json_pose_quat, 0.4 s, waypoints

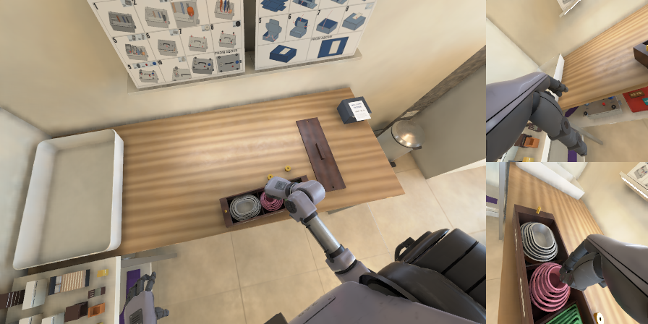R 309 -233 894, 0 0 -100, 87 49 0, 0, tips 15 41 124, 21 51 126, 5 49 124, -12 41 60, -27 39 55. L 224 271 1000, 12 0 -99, -99 0 -12, 96, tips 15 12 123, 26 -105 124, 5 -106 125, -16 -106 122, -40 -102 103. Base. Head -31 68. Camera 209 -30 1731, 33 -20 -92, -52 -85 0
{"right": {"position": [0.309, -0.233, 0.894], "rotation": [0.000, -0.503, -0.864, 0.002], "gripper": 0.000, "thumb": [0.015, 0.041, 0.124], "index": [0.021, 0.051, 0.126], "middle": [0.005, 0.049, 0.124], "ring": [-0.012, 0.041, 0.060], "little": [-0.027, 0.039, 0.055]}, "left": {"position": [0.224, 0.271, 1.000], "rotation": [0.044, -0.705, 0.706, -0.044], "gripper": 0.096, "thumb": [0.015, 0.012, 0.123], "index": [0.026, -0.105, 0.124], "middle": [0.005, -0.106, 0.125], "ring": [-0.016, -0.106, 0.122], "little": [-0.040, -0.102, 0.103]}, "base": [0.000, 0.000, 0.000], "head": [-0.548, 1.179]}

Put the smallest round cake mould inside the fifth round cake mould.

{"right": {"position": [0.307, -0.234, 0.866], "thumb": [0.015, 0.045, 0.123], "index": [0.021, 0.048, 0.124], "ring": [-0.011, 0.041, 0.061]}, "head": [-0.545, 1.179]}
